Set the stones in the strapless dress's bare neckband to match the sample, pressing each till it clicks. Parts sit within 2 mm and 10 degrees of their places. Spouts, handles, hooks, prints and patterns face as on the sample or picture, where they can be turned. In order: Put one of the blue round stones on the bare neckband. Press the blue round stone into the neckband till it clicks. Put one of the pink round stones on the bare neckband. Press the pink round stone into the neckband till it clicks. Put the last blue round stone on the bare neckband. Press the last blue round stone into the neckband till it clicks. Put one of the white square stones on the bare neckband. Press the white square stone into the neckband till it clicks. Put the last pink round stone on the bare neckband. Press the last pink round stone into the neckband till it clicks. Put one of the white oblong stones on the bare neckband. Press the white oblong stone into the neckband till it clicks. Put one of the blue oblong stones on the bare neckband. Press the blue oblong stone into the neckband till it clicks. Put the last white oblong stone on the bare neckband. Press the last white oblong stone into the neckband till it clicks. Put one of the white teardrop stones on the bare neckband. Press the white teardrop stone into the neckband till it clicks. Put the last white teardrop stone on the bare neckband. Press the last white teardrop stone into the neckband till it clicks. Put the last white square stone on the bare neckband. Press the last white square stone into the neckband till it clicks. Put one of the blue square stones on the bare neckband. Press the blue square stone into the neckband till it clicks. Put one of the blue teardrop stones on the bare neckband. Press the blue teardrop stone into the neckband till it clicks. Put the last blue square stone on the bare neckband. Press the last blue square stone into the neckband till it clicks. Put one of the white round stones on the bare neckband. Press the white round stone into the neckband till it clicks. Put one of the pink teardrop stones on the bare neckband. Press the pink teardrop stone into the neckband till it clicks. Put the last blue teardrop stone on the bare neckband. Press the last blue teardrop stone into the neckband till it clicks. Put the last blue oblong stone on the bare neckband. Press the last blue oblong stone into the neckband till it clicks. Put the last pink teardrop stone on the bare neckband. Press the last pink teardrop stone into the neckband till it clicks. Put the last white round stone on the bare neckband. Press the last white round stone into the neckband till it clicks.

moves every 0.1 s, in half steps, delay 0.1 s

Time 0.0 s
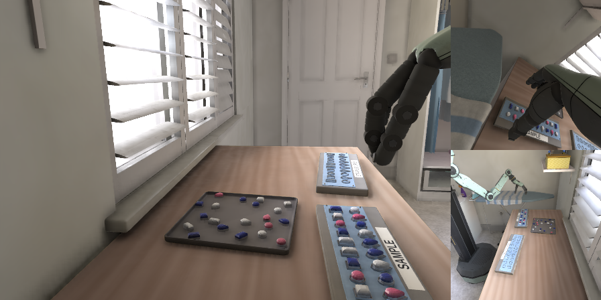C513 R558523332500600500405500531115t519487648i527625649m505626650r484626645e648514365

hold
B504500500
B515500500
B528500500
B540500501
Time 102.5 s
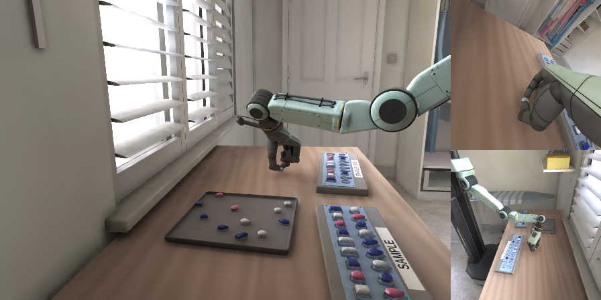C513 R545581516500600500573500569002t522539629i525569631m508553581r487549572e601526451

R534468507500488500500
R548472509500482500500
R561480510499476498500
R569486513499472498500
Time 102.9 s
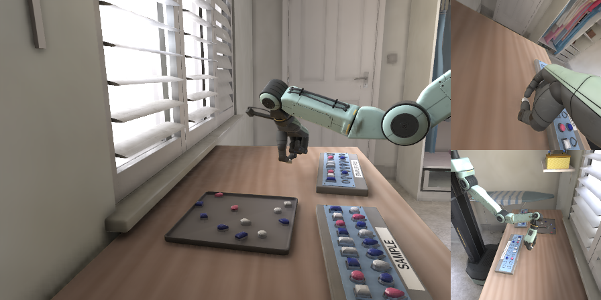C513 R553574518500600500564500577002t522539629i525569631m508553580r487550571e608534450

R575492515500470500500
R581496514500468500500
R585498514500466500500
R588500515502464499500
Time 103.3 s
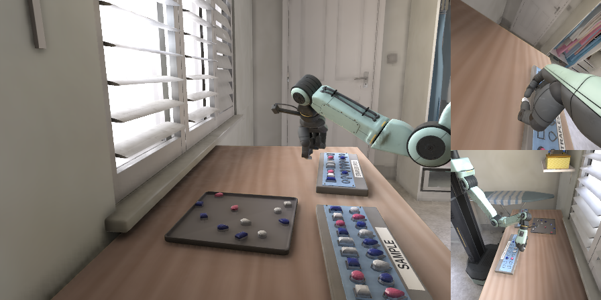C513 R570572521500600500544501590002t522539629i525569631m508553580r487550571e623547446

R588502515501466497500
R585502514499468498500
R576500514500470500500
R562504511500474500500
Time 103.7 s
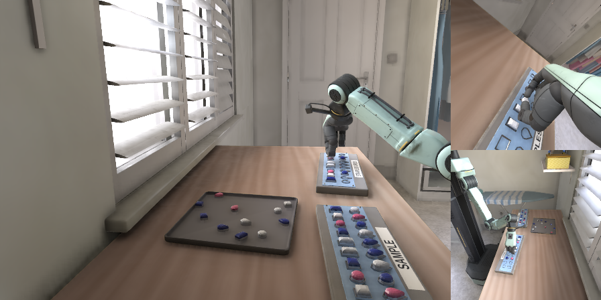C513 R591572524500600500517500599002t522539629i525569631m508553580r487550571e644557441

R548510509500480500500
R531516506500488500500
R519518503502494499500
R507510501
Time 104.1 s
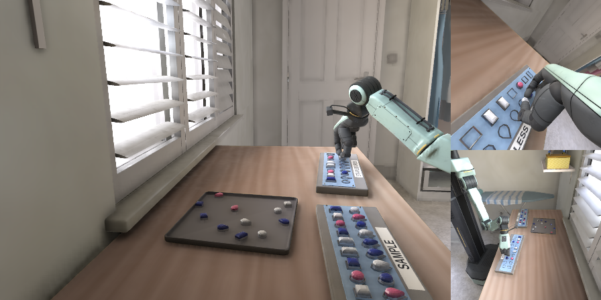C513 R599576526500600500506500600002t522539629i525569631m508553580r487550571e651560438

R503502501
hold
hold
R500510500t501502499i500498499
R499518498t500501500i500499500
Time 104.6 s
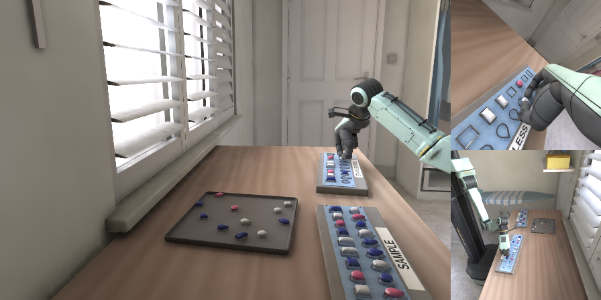C513 R599576526500600501506499600002t522539629i525569631m508553580r487550571e651560438

Rt500499500i500501500
R500498500
R504490498t500498500i500502500
R505484498t500498500i500503500m500500502r500500501
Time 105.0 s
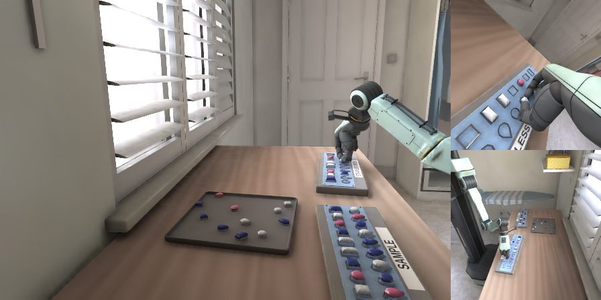C513 R599578526500600501506499600003t522539629i525570631m508553580r487550571e651560437

R505488498t500499500i499504500m500500505r500499505
Rt500501500m500500507r500499506
R500500500m500500506r500499506
Rm500500504r500499504
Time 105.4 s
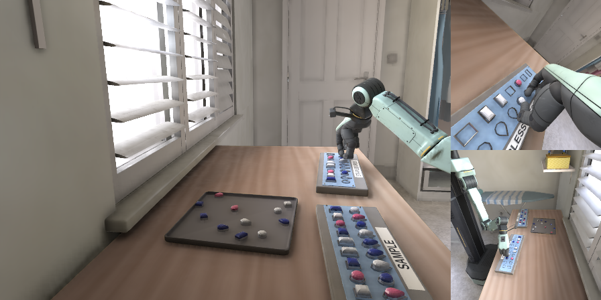C513 R600575525500600501506499600006t522537629i524574631m508552585r487549575e651560437

R499500503498496501500r500499503
R499500507498486501500
R498500514500474500500m500500501
R497502517502468499500
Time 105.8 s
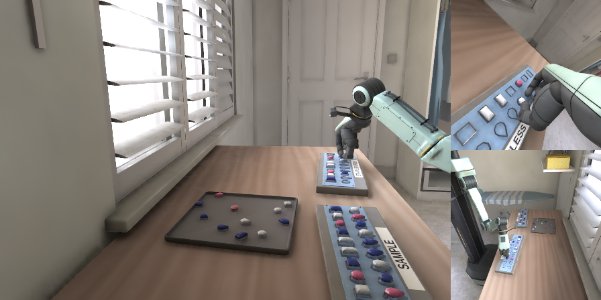C513 R600576526500600500501500600006t522539629i524574631m508552589r487548579e652560438

R497506517500470500500
R497520508500482500500
R500532500
R501544493
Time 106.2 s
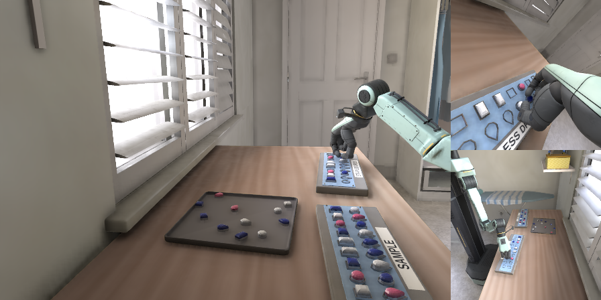C513 R599577529500600500481500598004t522540626i524574631m508552589r487548579e654560439

R501552493
R500552496497500499500
R500548500t501495509
Rt502493511
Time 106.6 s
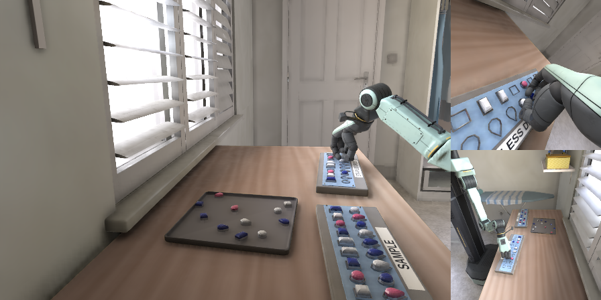C513 R599579528499600501480499598001t521543620i524574631m508552589r487548579e655561437

Rt502492513
R501540502t502488513i499503500
R501516502t502485514
R497490499t502483515
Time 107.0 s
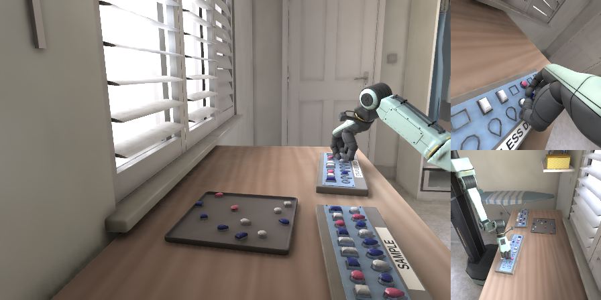C513 R599578528499600500480499598001t522543621i524575631m508552589r487548579e655561438

R491480489t502482513
R483478472502502499500t501484508
R470482459502504499500t500495501
R459488448502506499500t499507494
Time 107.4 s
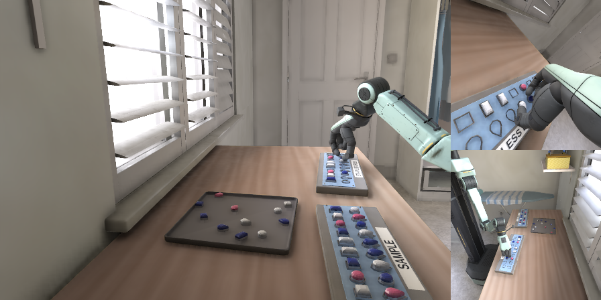C513 R597574525500600500481500598021t524525637i523577631m508552589r487548579e652560438

R444496435500508500500t499510493
R434498422500508500500t499508494
R430500418500508500500
R430500418498508501500
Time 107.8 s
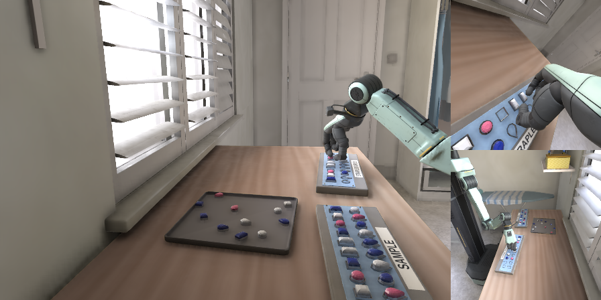C513 R586572512500600501486499599012t523533630i523577631m508552589r487548579e649561434

R430500418498506501500
R431500419497506499500
R431500419497508499500
R430500418500508500500
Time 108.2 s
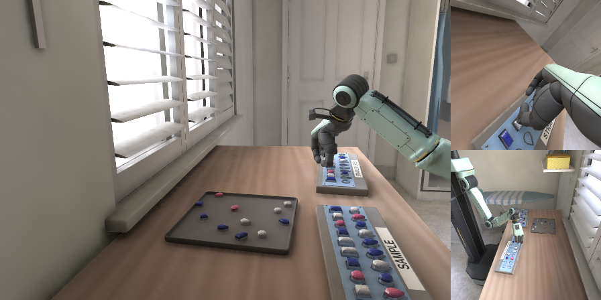C513 R570573494500600500492500600010t522535629i523577631m508552589r487548579e642560429

R430502418500508500500
R431500419498508501500
R431500419498506501500
R430500418498506501500
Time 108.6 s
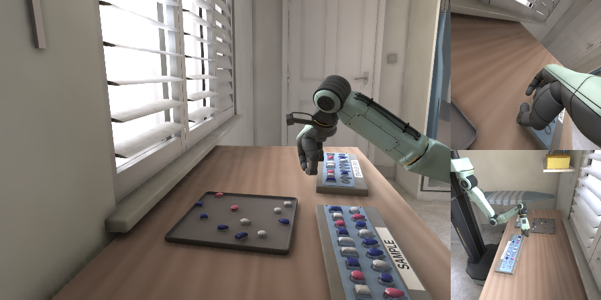C513 R555572476500600501499499600010t522535629i523577631m508552589r487548579e632557424

R430500418498508501500
R430500418498508501500
R433500419498508501500
R433500419498506501500
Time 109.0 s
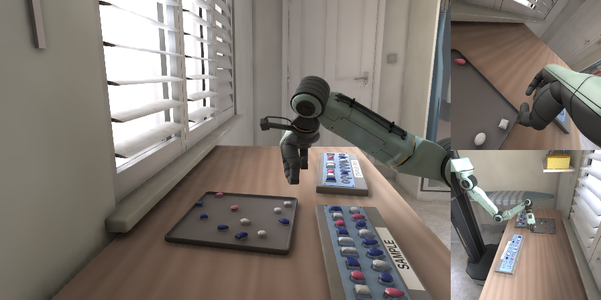C513 R539573457500600500505500600010t522535629i523577631m508552589r487548579e620551418

R430502418498506501500
R431504419500508500500
R433508420500508500500
R438514425498506501500
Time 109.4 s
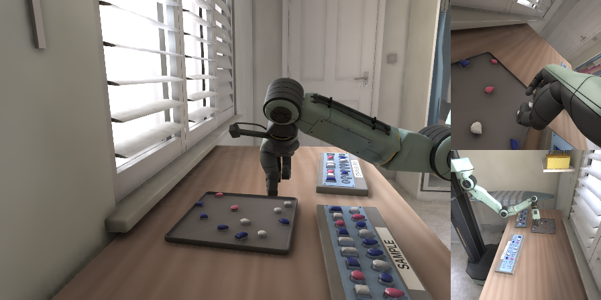C513 R522573437501600501511499599010t522535629i523577631m508552589r487548579e603539409

R447518436499504503500
R458522451499504503500
R472528467
R482528480498502501500
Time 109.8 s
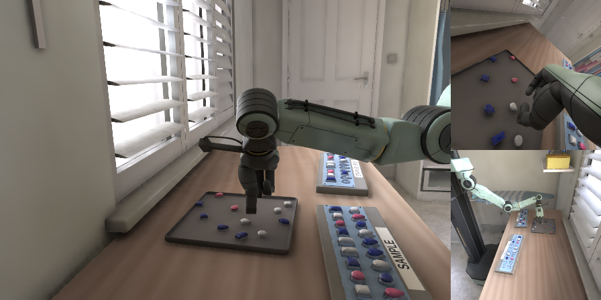C513 R512577425501600501515499599010t522535629i523577631m508552589r487548579e596531404

R491518491
hold
hold
hold
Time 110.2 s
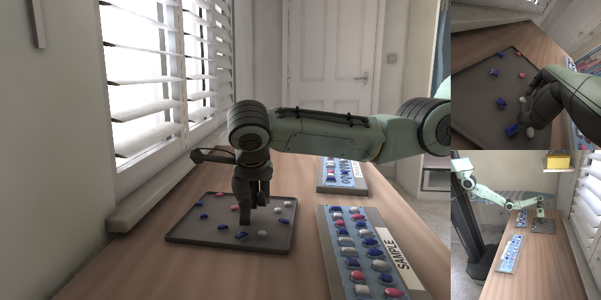C513 R510581422500600500516500599010t522535629i523577631m508552589r487548579e594528402

R497508503500502500500t500498500i500498500
R496514506t500501500i501494500
R496512506500502500500t500502500
R499506503t500504500i501494500
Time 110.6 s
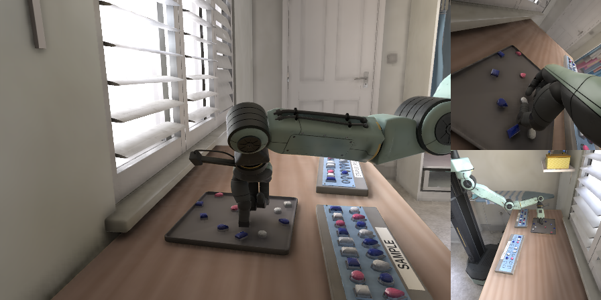C513 R509583422501600500517500599010t522534629i523575631m508552589r487548579e593528403

R500502500t500504500i501494500
Ri501494500
Rt500503500i501494500
Rt500499499i500498498
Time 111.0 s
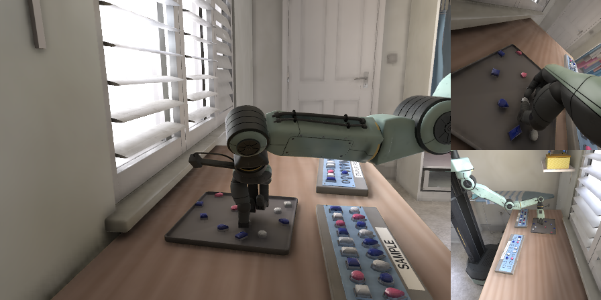C513 R509584423500600500517500598003t522538629i525569632m508552589r487548579e593527403

Rt500501498i500497497m500500497r500501497
Rm500500496r500500496
Rt501505499i501496499
Rm500500496r500500497
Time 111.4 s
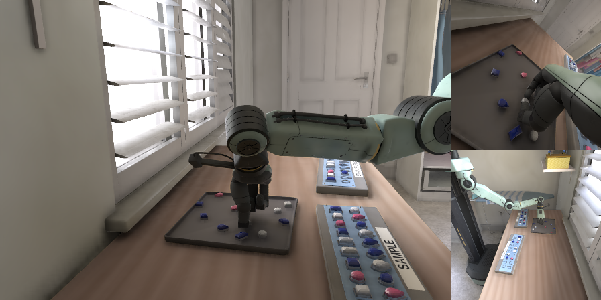C513 R509584423500600500517500598003t522538628i525568631m508553586r487549576e593527403

R500494500m500500496r500500497
R500488500i500496498m500500496r500501497
R500482500
R501480502
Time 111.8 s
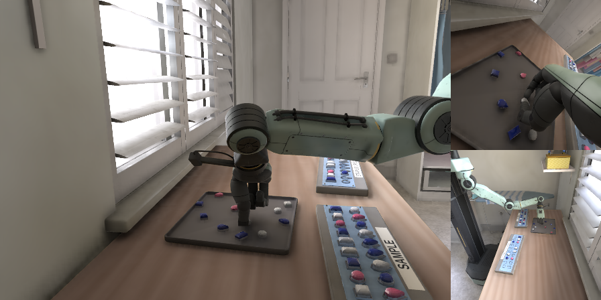C513 R509582423500600500517500599003t522538629i525567632m508553582r487549573e593527403

R509474509500496500500t500504498m500500499r500501499
R519468518500492500500
R534470531500488500500
R546476543500484500500
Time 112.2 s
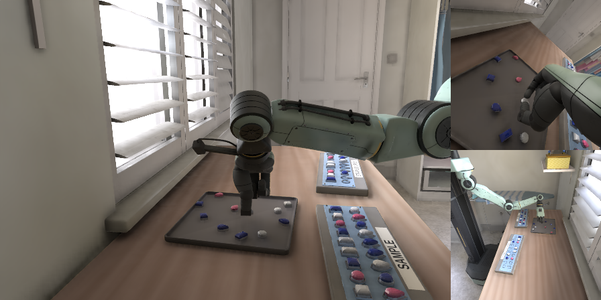C513 R511577425500600500514500599003t522538629i524567631m508553581r487550572e596531404

R558484555500482500500
R566492563500482500500
R572498566500482500500
R575500569502484499500
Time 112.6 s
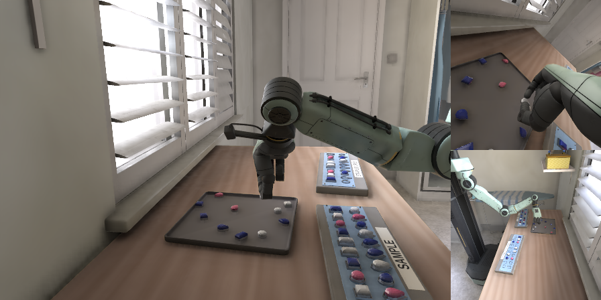C513 R523572436499600500501500600003t522538629i524567631m508553581r487550572e609543410

R577500573501486497500
R577502573501488497500
R577502573502490499500
R577502573500494500500
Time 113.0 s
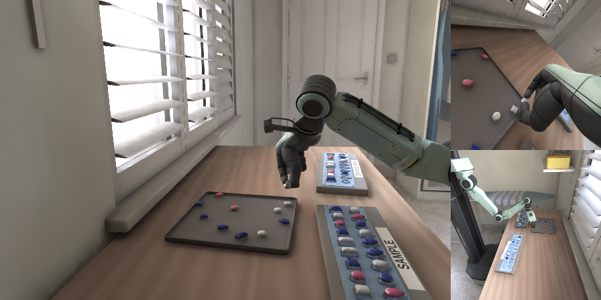C513 R540572452500600500489500599003t522538629i524567631m508553581r487550572e624554416

R576500571
R576500571
R577500573
R576500571502504499500
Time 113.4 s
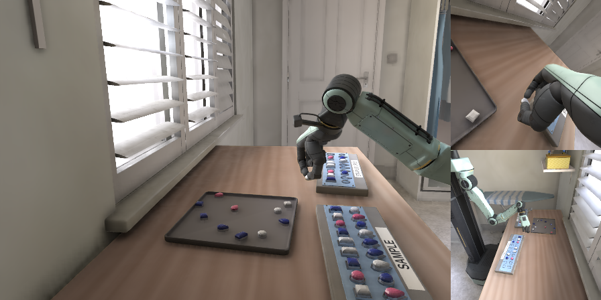C513 R559572470499600499487501599003t522538629i524567631m508553581r487550572e640560422

R576500571502508499500
R576502571502510499500
R574500572502514499500
R572500568501516497500
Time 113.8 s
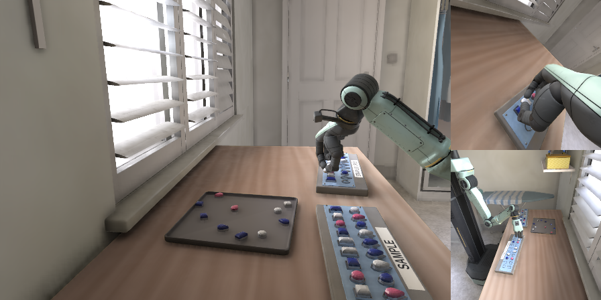C513 R574573484499600499491500600003t522538629i524567631m508553581r487550572e647562424

R562502560501514497500
R550506548502512499500
R537512534502510499500
R523518522502508499500
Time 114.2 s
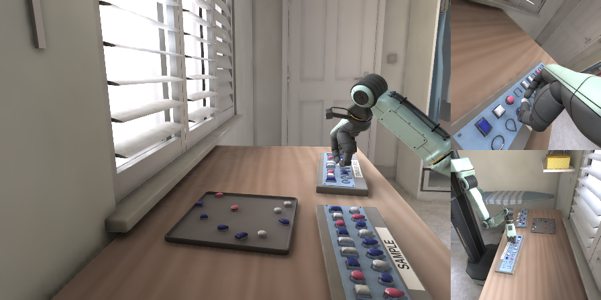C513 R588573497500600499501501600003t522538629i524567631m508553581r487550572e652563427

R511516510
R503506503
hold
hold
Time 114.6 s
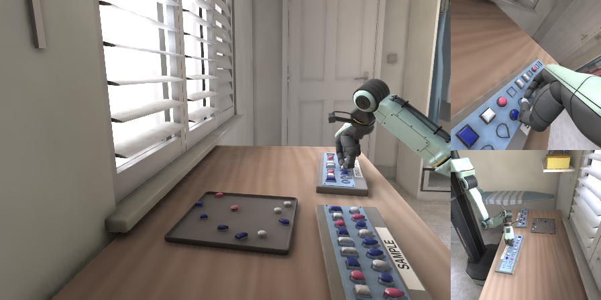C513 R591576500500600500505500600003t522538629i524567631m508553581r487550572e654563426

R500510500500506500500t501504498i501497499
R500518500500512500500t500502499i500499499
Rt500499500i500501500
R500500500
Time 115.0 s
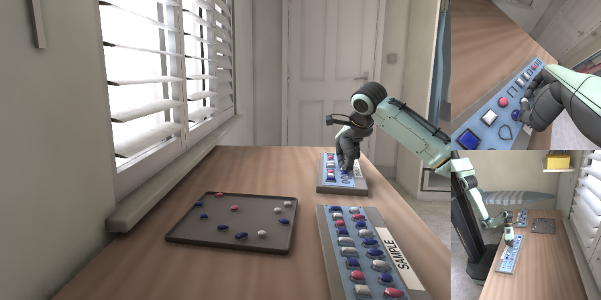C513 R591578500500600500510500599003t522538629i524568631m508553581r487550572e654563426

R504490498i500501500
R506484495t500498500
R505488496t500498500i500502500
R502496499t501500500i499504500m500500503r500499504
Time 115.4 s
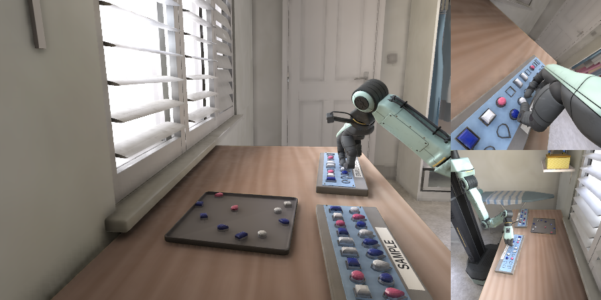C513 R592576500500600500510500599006t522536629i524569631m508553581r487550572e653563426

Rt500502500m500500506r500499506
Rt500504500m500500507r500499506
R501500502i500501499m500500503r500499504
R501500513m500500503
